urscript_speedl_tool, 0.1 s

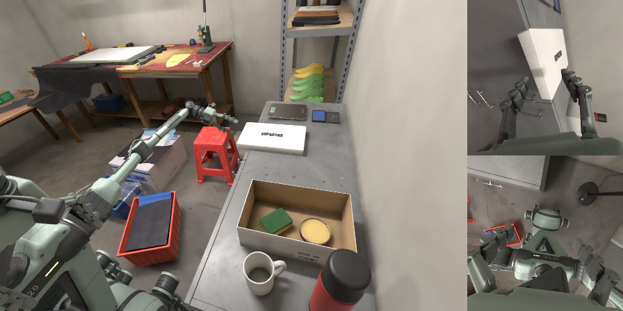R -318 328 153, 0 100 0, -30 0 -95, 116. L -76 601 936, 87 40 -27, 36 -91 -18, 68. Camera 665, -8 65 76, 99 12 0

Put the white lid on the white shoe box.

speedl(in_tool([0.000, 0.000, 0.000, 0.00, 0.00, 0.00]), a=5) # right
rq_move(0) # right
speedl(in_tool([0.002, -0.042, 0.070, -0.03, -0.05, -0.11]), a=5) # left
rq_move(112) # left
